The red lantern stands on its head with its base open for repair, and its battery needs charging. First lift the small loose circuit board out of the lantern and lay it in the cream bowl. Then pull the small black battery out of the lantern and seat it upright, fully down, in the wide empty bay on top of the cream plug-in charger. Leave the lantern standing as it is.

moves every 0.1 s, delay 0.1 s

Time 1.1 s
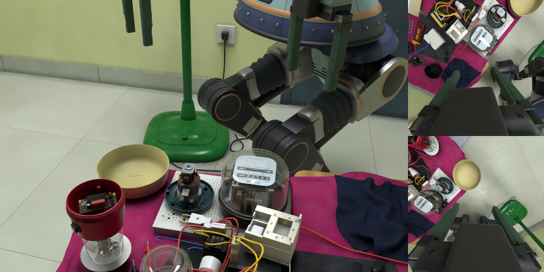C533 R466567448500600500450500586080e462513519 L543568403501600500450500587080e613506389

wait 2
L498501503502499501500
L495501507505497503500
L492502511509494504500
L489501514512492505500e502506500
L485500518515490507500e504506501
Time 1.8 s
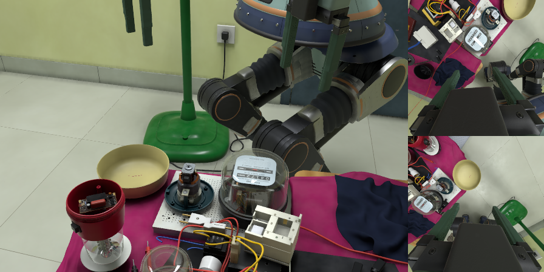C533 R466567448500600500450500586080e462513519 L540569406496599510445489583080e613508389

L480497521519487509500e505510501
L475494523522484510500e505513501
L470489523526482511500e503518500
L464482521529480512500e503521501
L460476516532477512500
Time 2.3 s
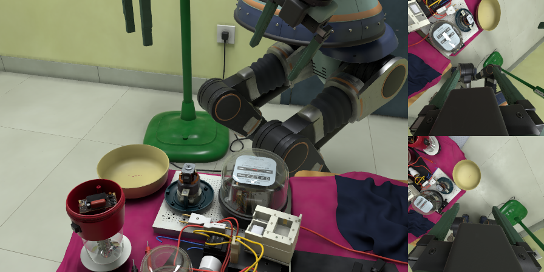C533 R466566448500600500450500586080e462513519 L527565418472585545430450551080e615514389

L457470509534475512500e502523501
Re499500500 L454464500538472511500e500526501
L452461488541470510500e498528501
L452461474543469509500e496527501
L454465460546469507500e494528501
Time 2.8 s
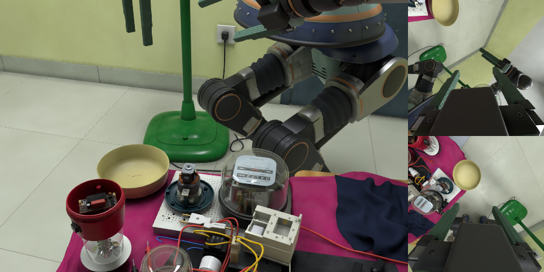C533 R466567448500600500450500586080e462513519 L503546418431535563436430469080e616526389

L457473447549468504500e489527500
L461485437551468502500e488527501
L466501430552469499500e486526501
L469519426554470496500e482526501
L472538427557470493500e478528502
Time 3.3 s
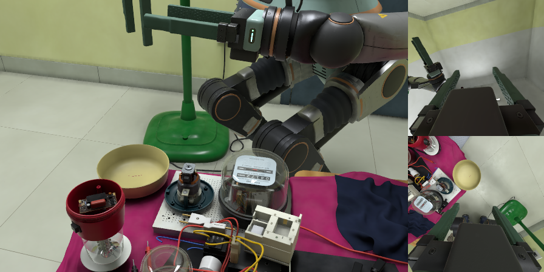C533 R466567448500600500450500586080e462513519 L481538387403492522478498402080e610540390

L475556432560470491500e474527502
L478567442560471489500e470524502
L480571455558473488500e465521502
L482567466556473490500e462518503
L484558476552472492500e460514503
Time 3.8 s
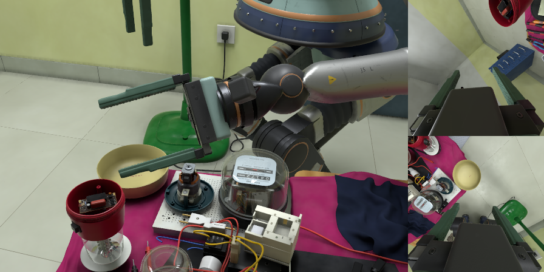C533 R466567448500600500450500586080e462513519 L467570355406520472531585458080e595552390

L486548483549471493500e457510504
L487536490546471495500e456505504
L487526497543471496500e456500505
L488518502540470496500e456496506
L490511507536471495500e458492506
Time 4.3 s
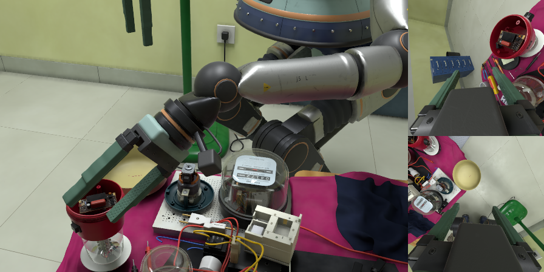C533 R466567448500600500450500586080e462513519 L459591350429561464536575556080e572557393

L492505512531472495500e462490507
L494502516528474495500e465488507
L496499519525476494500e468487508
L497497520522478494500e471487508
L498495521519480494500e474486507
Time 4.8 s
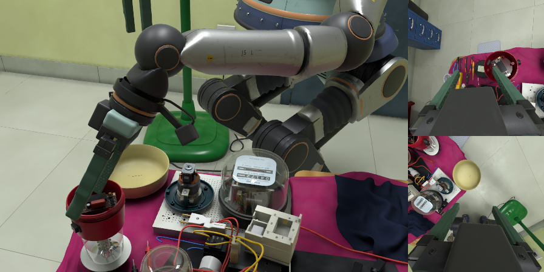C533 R466567448500600500450500586080e462513519 L455593357452585476504529596080e552551397

L499494520516482494500
L500494519513484494500
L500494517511487494500
L501494514509490495500
L501495511507492496500
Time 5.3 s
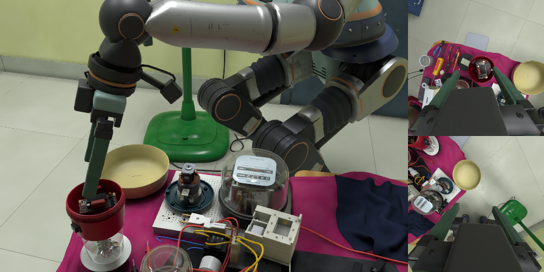C533 R466567448500600500450500586080e462513519 L455590367468594488476504597080e541545401

L501497508504495497500
L500499504502497499500
L500500501
L500500500500500500500
hold
hold
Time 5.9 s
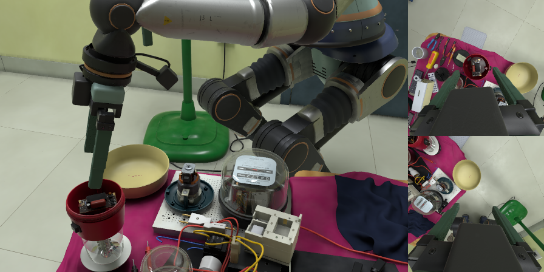C533 R466567448500600500450500586080e462513519 L456588370472596491469500595080e538543403

L500508500500500500460
L500515500500500500460
L500517501500500499460
L500513501500500500466
L500509500
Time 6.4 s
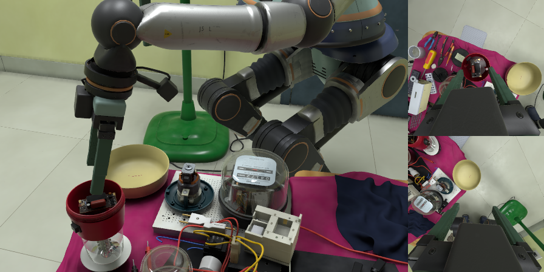C533 R466567448500600500450500586080e462513519 L456594371473596491469500595057e537544404

L500505499500500500500
hold
L500500500
hold
hold
hold
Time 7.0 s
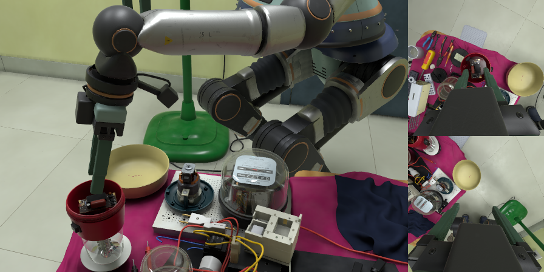C533 R466567448500600500450500586080e462513519 L456596370472596491469500595036e537545404

L498511498
L496520497
L497520498
L499513499
L500509500
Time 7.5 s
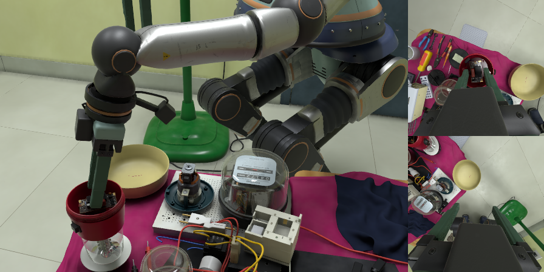C533 R466567448500600500450500586080e462513519 L454603369472596491469500595036e535545406

L499505501
hold
L500501500
L500500500500500500485
hold
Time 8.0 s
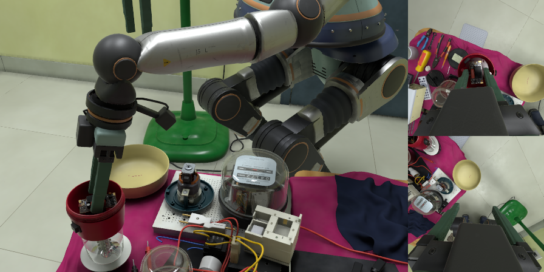C533 R466567448500600500450500586080e462513519 L454605369472596491469500595036e535546407

L500500500
hold
L500499500500500500493
L500491500
L500483500
L500481499
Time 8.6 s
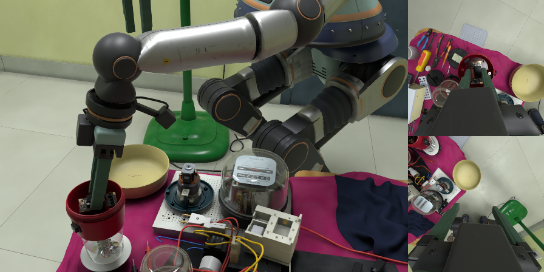C533 R466567448500600500450500586080e462513519 L454603369472596491469500595025e535545407

L500483499
L500488500
L500494500
L500498500
hold
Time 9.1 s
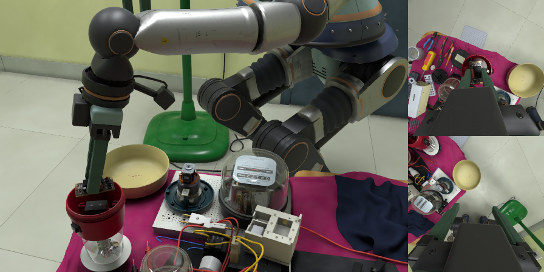C533 R466567448500600500450500586080e462513519 L454596369472596491469500595025e535543405

hold
hold
R497500505 L501500512500501500500
R494500511 L502500526
R489500519 L503500538500502500500
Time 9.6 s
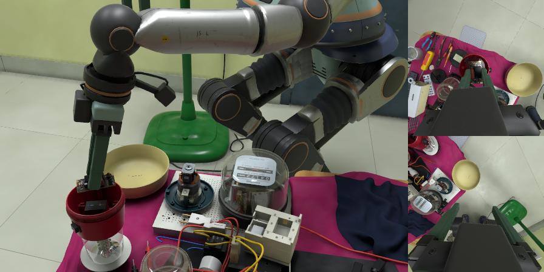C533 R465567449500600500450500586080e462513520 L455596373472596491470500595025e537545405

R485500524 L504500546500503500500e516520499
R483500527 L504501551500503500500
R484500527 L505504551501503500500
R487500521 L504508551501504500500
R492500514 L504514549500504500500
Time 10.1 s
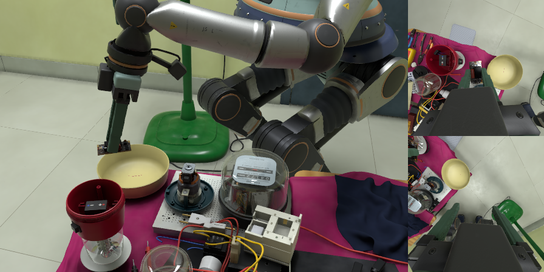C533 R458567462500600499450500586080e456514533 L458597399472596492475500597025e544556405

R496500507 L504521547500503500500
L504528542501503500500
L503536536501504500500
L502542529500504500500
L502546522500503500500
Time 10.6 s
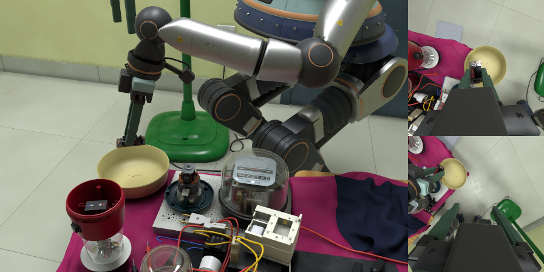C533 R456567465500600500450500586080e455514536 L460612421471596495482500598025e547566412

L502548515500503500500
L501545509500503500500
L501541505
L501529502500501501500
L501518500
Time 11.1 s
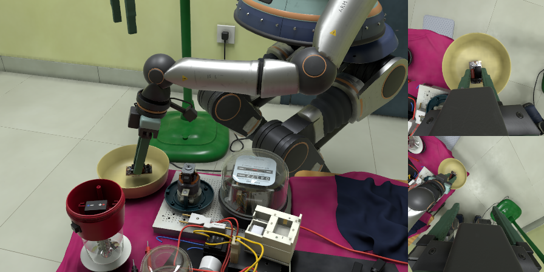C533 R456567465500600500450500586080e455514536 L461636428472596496486500599025e548574420

L500509500
L500505500
L500502500
hold
hold
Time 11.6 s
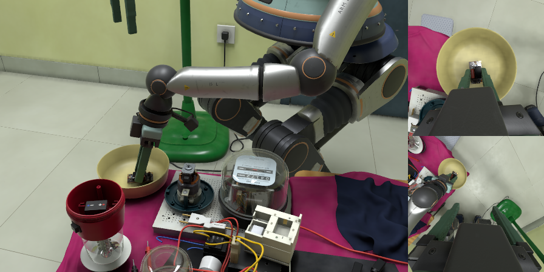C533 R456567465500600500450500586080e455514536 L461640427471595496486500599025e549575421

hold
L500500500500500500513
hold
hold
hold
L500493500
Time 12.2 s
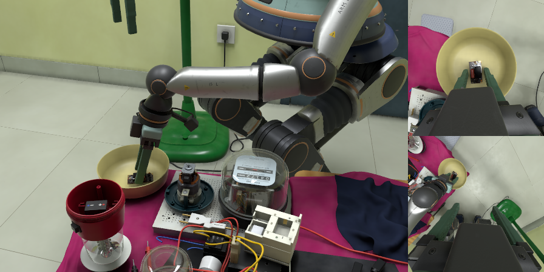C533 R456567465500600500450500586080e455514536 L461640427471595496486500599038e549575421

L500481500
L499467498e500491488
L499457495500501501500
L498451490500501502492
L498451485
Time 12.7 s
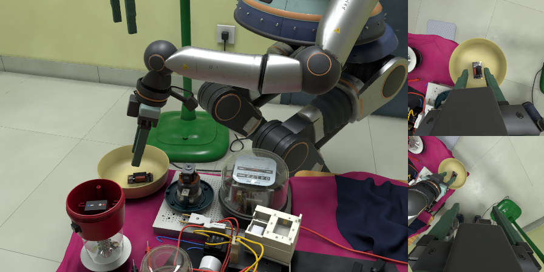C533 R456567465500600500450500586080e455514536 L461624426469595496487500599037e549572417

L497453478500501501500
L496458470500501502500
L496465463500501502500
L496472457
L495480453499501501500
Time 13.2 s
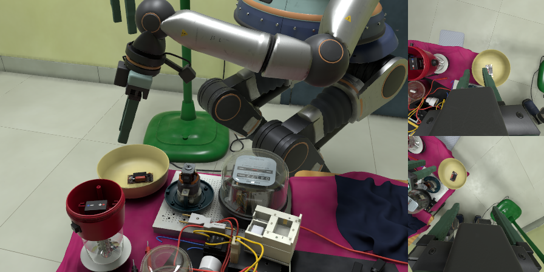C533 R456567465500600500450500586080e455514536 L459601411466594496489500599030e548563408

L495487451499501502500
L496493449500501502500
L495497449500501502500
L495499451499501502500
L496500455
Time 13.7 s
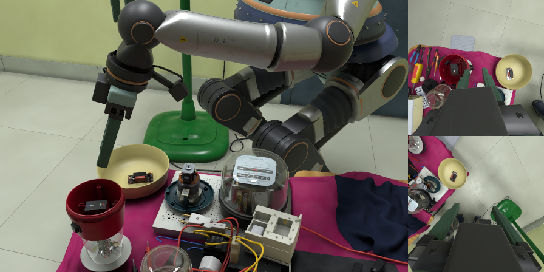C533 R456567465500600500450500586080e455514536 L455596384463593497491500600030e546554402

L497500465500501501500
L497500477
L498500487
L499500492
L500500496
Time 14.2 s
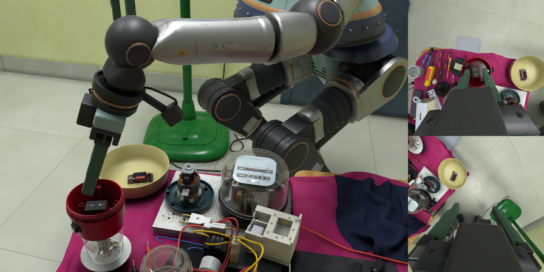C533 R456567465500600500450500586080e455514536 L454596369462592497492499600030e541547402

hold
hold
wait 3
L500511500
L500522500499499501500
L500526501
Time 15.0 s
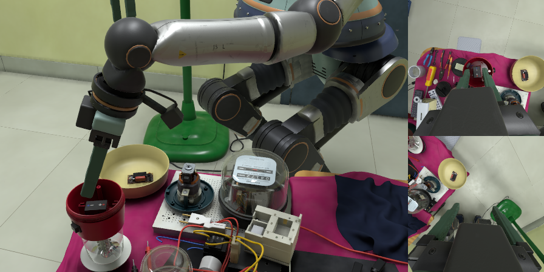C533 R456567465500600500450500586080e455514536 L454597369462592497492500600030e540547402

L500523501
L500518500
L500512500
L500506500
L500504500
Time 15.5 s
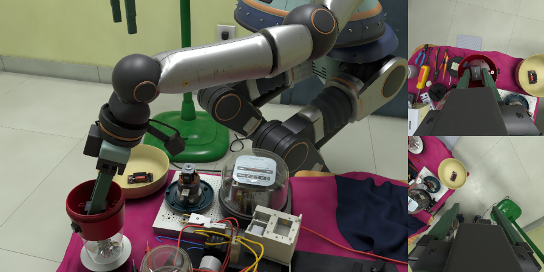C533 R456567465500600500450500586080e455514536 L453608369461592496491500600030e540550405

hold
hold
hold
L500500500500501500470
hold
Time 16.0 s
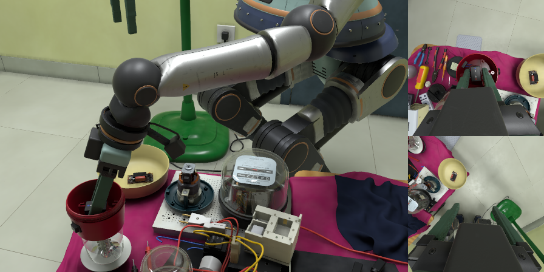C533 R456567465500600500450500586080e455514536 L453609369461592496491501600030e540550405

hold
hold
hold
hold
L499458499
L498423499500499500500
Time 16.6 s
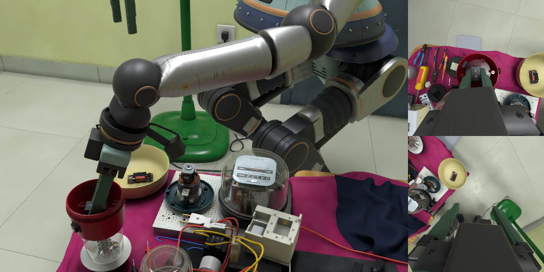C533 R456567465500600500450500586080e455514536 L454608369461592496492500600021e540550405

L500439499
L501480500
R500501500 L501498499501500500500
hold
L502500500
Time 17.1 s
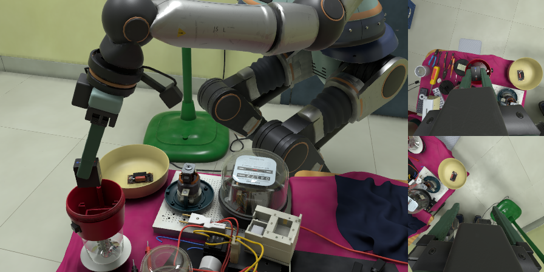C533 R456567465500600500450500586080e455514536 L453588369461592496491500600021e541544401

L512500499500496500500e516507492
L525500499500491500500e530514487
L538500499500486500500
L547499499500483500500
L552500498501482500500
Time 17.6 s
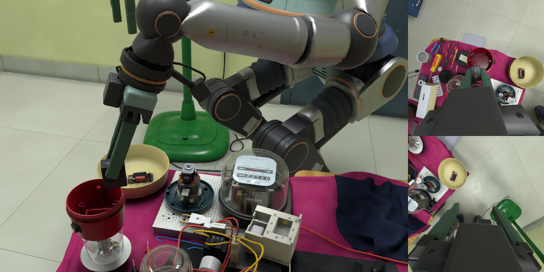C533 R456567465500600500450500586080e455514536 L466588368462592490476501597021e552550396

L553500498501482500500
L552499498501482499500
L553499498500482499500
L553500499500482500500
L553500499501482500500
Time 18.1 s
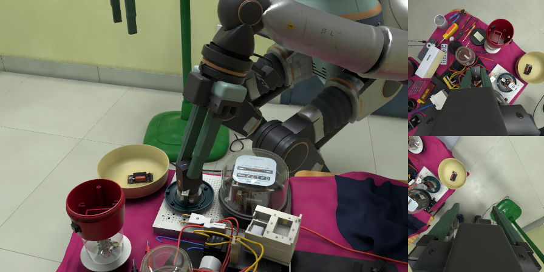C533 R456567465500600500450500586080e455514536 L495588367467592478445501584021e579555391

L553501498501482499500e547486498
L553505498500481499500
L550514499500481500500
L544523499500482500500
L533530499500484499500
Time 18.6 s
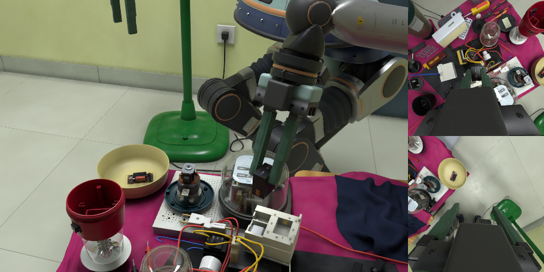C533 R456567465500600500450500586080e455514536 L522593366477592469420500560021e605548391

L522533499500486499500
L512527499500489500500
L505518500500493500500
L501511501
L500505500500499500500
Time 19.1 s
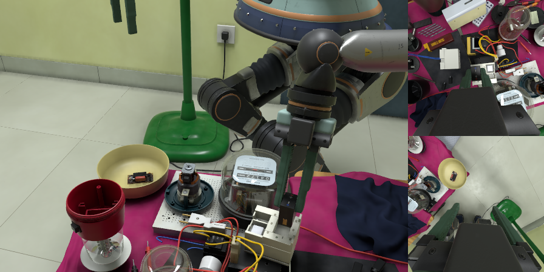C533 R456567465500600500450500586080e455514536 L531606366484592465410501543021e612549394

L500501500500499500500
L500500500
hold
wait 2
L500501501
L500503502
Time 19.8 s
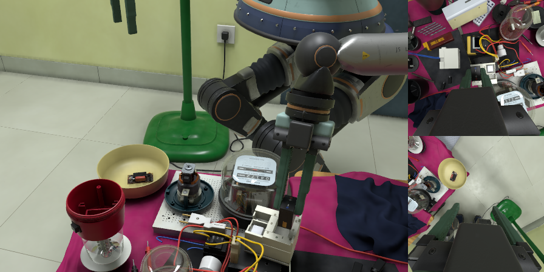C533 R456567465500600500450500586080e455514536 L531607366485592465409501542021e611550394

L499505503501500500500
L499505503
L500505502
L500505503500500501500
L499505503
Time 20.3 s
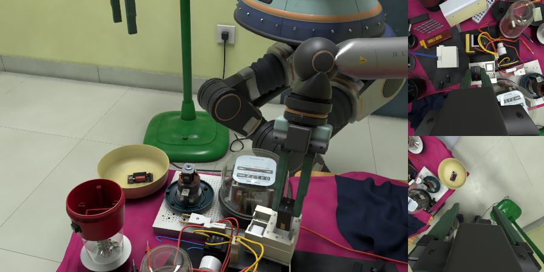C533 R456567465500600500450500586080e455514536 L531610367485593466409500542021e611551395

L499504503
L499505503
L499505502
L500505500
L500505499
